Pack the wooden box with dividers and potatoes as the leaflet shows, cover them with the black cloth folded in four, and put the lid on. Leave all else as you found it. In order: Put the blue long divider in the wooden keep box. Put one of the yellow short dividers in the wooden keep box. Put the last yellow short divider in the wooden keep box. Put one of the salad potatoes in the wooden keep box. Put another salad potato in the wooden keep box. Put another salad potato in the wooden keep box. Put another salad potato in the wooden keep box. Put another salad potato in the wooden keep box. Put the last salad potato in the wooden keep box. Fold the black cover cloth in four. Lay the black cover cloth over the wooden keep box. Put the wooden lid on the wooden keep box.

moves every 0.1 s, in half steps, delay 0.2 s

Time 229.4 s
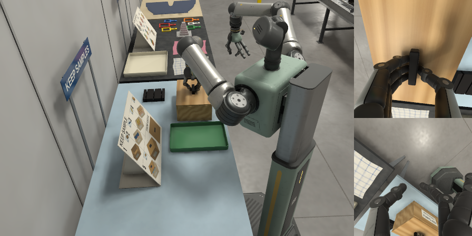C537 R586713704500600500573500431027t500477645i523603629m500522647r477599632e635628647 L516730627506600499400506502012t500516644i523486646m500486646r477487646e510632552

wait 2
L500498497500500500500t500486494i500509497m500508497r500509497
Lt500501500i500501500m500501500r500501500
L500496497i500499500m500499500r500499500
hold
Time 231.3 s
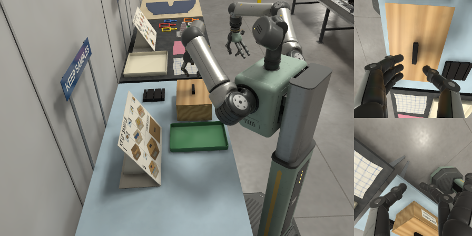C537 R586713704500600500573500431027t500477645i523603629m500522647r477599632e635628647 L516704627506600500400506502041t500530645i523471647m500472647r477471646e515620548

hold
hold
hold
hold
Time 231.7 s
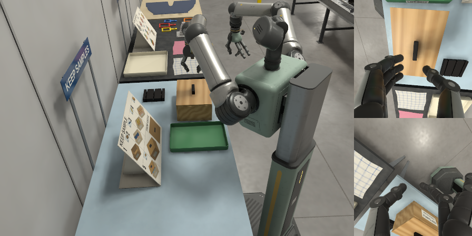C537 R586713704500600500573500431027t500477645i523603629m500522647r477599632e635628647 L516698627506600499400506502041t500530645i523471647m500472647r477471646e519617547

hold
hold
hold
hold
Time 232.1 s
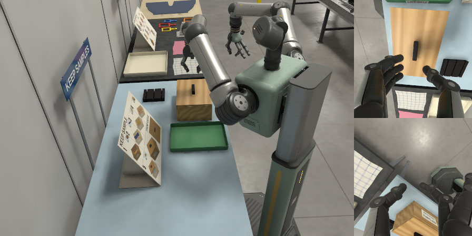C537 R586713703500600500573500431027t500477645i523603629m500522647r477599632e635628647 L516698627506600499400506502041t500530645i523471647m500472647r477471646e519617547

hold
hold
hold
hold
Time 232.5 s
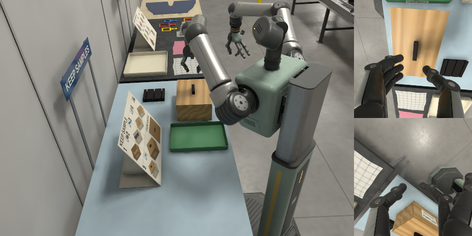C537 R586713704500600500573500431027t500477645i523603629m500522647r477599632e635628647 L516698627506600499400506502041t500530645i523471647m500472647r477471646e519617547

done
